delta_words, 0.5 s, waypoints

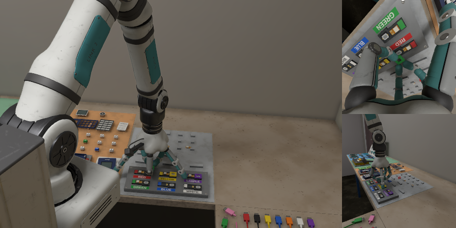R -27 795 951, 0 100 1, 6 -1 100, 19, tips 0 -17 133, 105 -34 135, 10 14 133, -10 14 133, -105 -34 135. Base. Camera 822, 2 53 85, 100 -4 0

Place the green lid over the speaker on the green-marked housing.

R left 12 down 4 near 54 tipaway 0 close 3t500501499i500500500m499498500r501499499l500500499 B500500500
